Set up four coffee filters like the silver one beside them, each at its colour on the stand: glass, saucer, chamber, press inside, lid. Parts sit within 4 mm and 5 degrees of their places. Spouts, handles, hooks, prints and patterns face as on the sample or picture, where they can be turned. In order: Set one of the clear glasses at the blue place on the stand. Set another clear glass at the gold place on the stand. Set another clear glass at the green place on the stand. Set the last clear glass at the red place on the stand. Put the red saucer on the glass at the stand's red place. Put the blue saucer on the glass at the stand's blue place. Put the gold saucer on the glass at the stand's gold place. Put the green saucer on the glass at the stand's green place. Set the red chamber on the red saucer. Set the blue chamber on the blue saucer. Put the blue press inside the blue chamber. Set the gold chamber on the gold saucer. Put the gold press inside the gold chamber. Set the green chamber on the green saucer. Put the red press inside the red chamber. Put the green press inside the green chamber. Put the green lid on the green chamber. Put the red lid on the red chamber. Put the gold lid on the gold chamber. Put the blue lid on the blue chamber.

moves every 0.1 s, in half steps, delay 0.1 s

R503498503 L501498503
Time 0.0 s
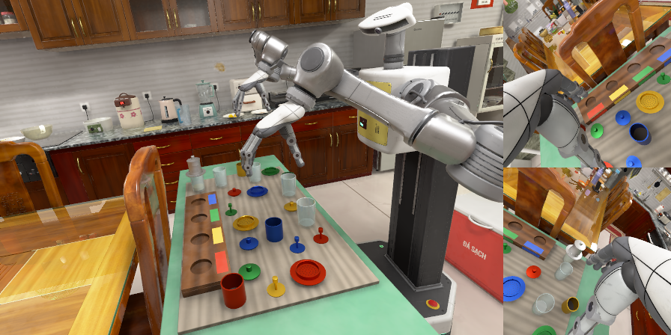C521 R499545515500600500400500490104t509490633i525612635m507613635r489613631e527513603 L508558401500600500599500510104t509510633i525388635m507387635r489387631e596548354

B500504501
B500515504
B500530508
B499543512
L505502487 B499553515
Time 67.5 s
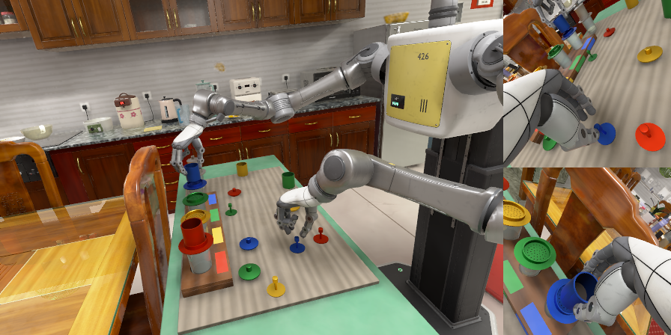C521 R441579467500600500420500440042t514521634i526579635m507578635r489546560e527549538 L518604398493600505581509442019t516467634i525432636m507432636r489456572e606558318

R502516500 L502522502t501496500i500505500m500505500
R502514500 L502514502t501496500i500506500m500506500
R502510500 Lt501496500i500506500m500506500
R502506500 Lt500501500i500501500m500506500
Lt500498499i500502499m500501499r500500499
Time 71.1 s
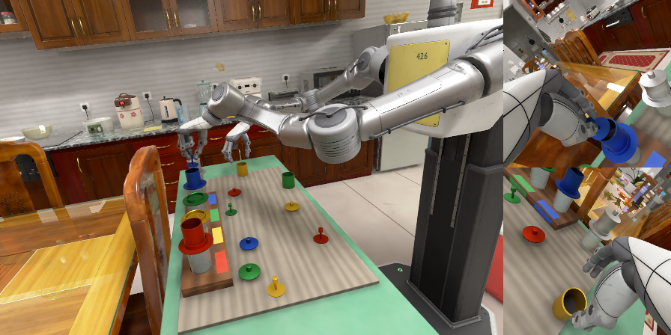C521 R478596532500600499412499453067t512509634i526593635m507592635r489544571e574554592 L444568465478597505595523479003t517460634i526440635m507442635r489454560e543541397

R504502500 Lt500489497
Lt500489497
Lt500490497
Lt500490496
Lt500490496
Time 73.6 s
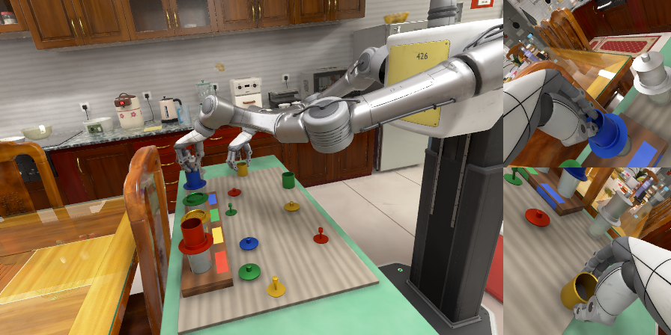C521 R479607533500600500411500454042t514521634i526579635m507579635r489544567e577560591 L442579466491600502597509479003t517460634i526440635m507442635r489454560e543539407

Rt500511499m500495499r500501497 Lt500489497
Rt500511498r500501497 L504498498t500490496
Rt500511498r500501497 Lt500490496
Rt500511498 Lt500495498i499504499m500502499
Rt500511498r500501498 Lt500500501i500499500m500500501
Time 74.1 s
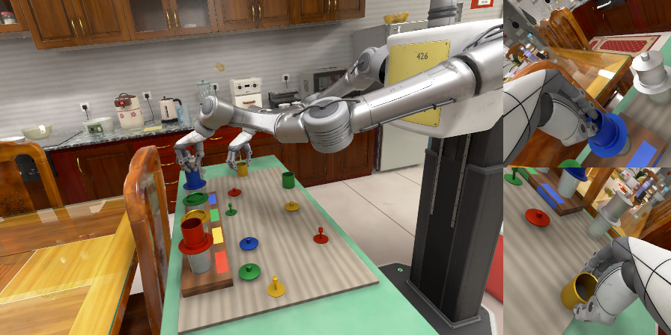C521 R479607533500600500411500454042t514521634i525579635m507578635r489545562e577560591 L442580466491600502597509479003t517460634i526440635m507442635r489454560e543539407

Rt500511498r500502499 Lm500499500
Rt500511498 Lt500501500i500499500
Rt500511498 Li500499500m500499500
Rt500511498 Lt500502500i500499500m500498500
Rt500511498 Lt499505500i500496500m500496500
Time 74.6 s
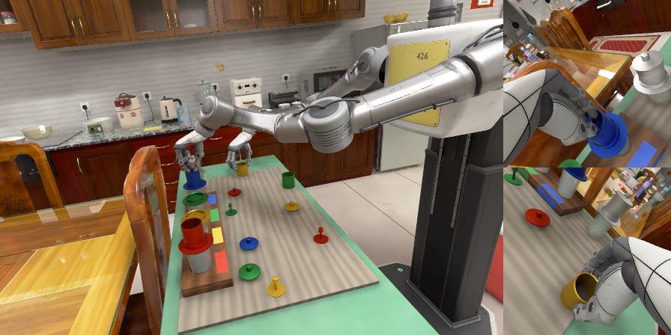C521 R479607533500600500411500454042t514521634i525579635m507578635r489547560e577560591 L442579466491600501597509479005t517460634i526438636m507441635r489454560e543539407

Rt500511498 Li500496500m500495500
Rt499511498 Lt499506500i500495500m500495500
Rt499511498 Lt499507501
R502494498t499511498 L502494498t499508501m500496501
R502480498t499511498 L504486498t499508502i501496501
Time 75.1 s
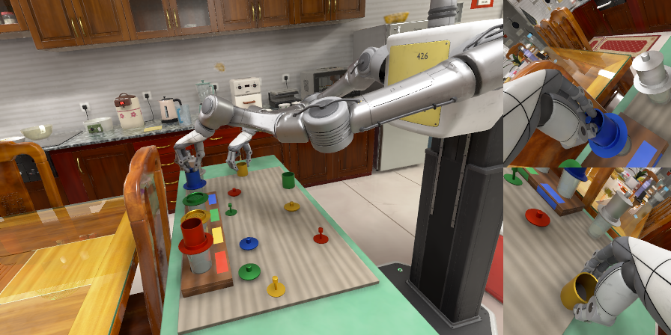C521 R479607533500600500411500454042t514521634i525579635m507578635r489547560e577560591 L442579466491600501597509479008t517461633i525436635m507438634r489454560e543539407

R502470498t499511498 L504480498t499504501r500503511
R502468498t499511498 L504478496t500499500i499500500m500499501
R504476500t499511498 L504482496t500494499i499503500m500501500r500501505
Rt499511498 Lt500492498i499504499m500503499r500500497
Rt499511498 Lt500494498m500503499r500500497
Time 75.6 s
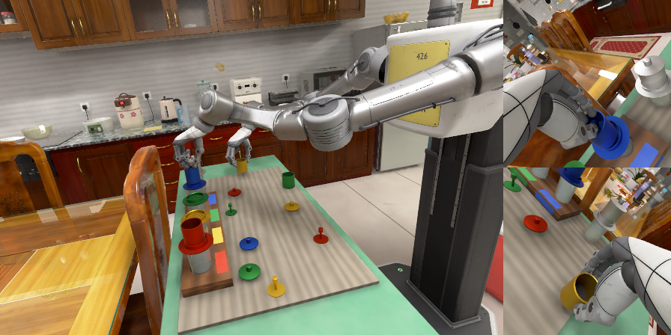C521 R479602533500600500411500454042t514521634i525579635m507578635r489547560e576557592 L442576466491600502597509479008t517460633i525435635m507438634r489456570e542537406

R502498498t499511498 Lt499507502i501498501m500496502r500500504
Rt499511498 Lm500495502r500500505
R502488496t499511498 L504492496t498511502i501494501m500493501
R502476496t499511498 L507482493t499509500i500493500m500493500
R498462482500498500500t498511498 L514478479t499506500m500494500
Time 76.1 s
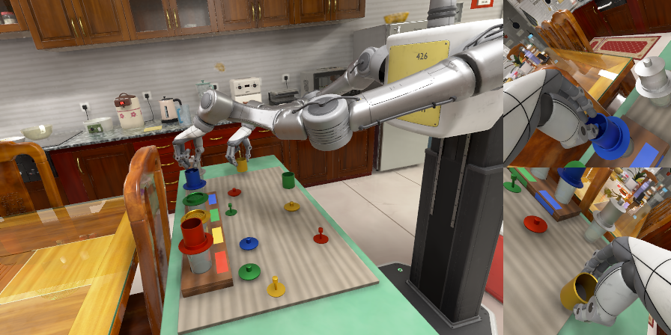C521 R479601533500600500411500454042t514521634i525579635m507578635r489547560e576556592 L442575466491600501597509479013t516464634i526435635m507435635r489456571e542537406

R494456459t498511498 L526486460
R487454432500496500500t498511498 L538498438e508526422
R481458408500494500500t498511498 L548506420
R479460393500492500500t498511498 L553512409
R479466389500492500500t498511498 L556518405500502498500
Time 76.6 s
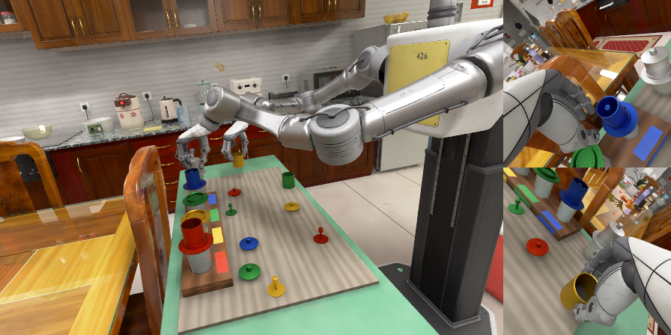C521 R476591520500600500413500451042t514521634i525579635m507578635r489547560e566555587 L449573454490600501597510479025t515470634i525429635m507429635r489456571e544543390

R479470391500492502500t498511498 L558520405
R479472389500492502500t498511498i500494499 L558522407500502498500e542532406
R479474389500490502500t498511498 L558522407
R479476387498490500500t498511498 L556524405500502498500
R479478387498490500500t498511498 L556524405
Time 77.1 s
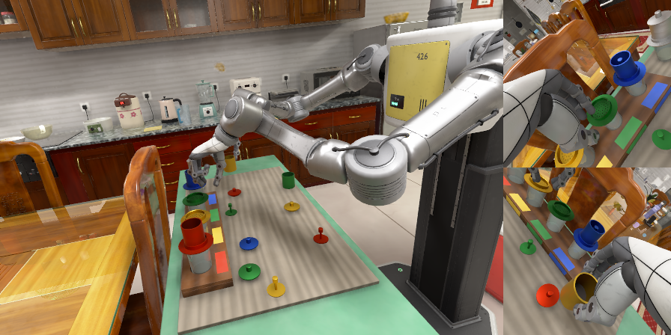C521 R470584491500600500417500444042t514521634i526579635m507578635r489547560e548558568 L463579430490600502597510478025t515470634i525429635m507429635r489456571e555553364

R479478387500490502500t498511498 L558526405500502498500
R479480389500490502500t498511498 L558526407
R479480389500490502500t498511498 L556526407500502500500
R479480389500490502500t498511498 L556528407e570504425
R477482387500490502500t498511498 L556528407500502498500e572498429
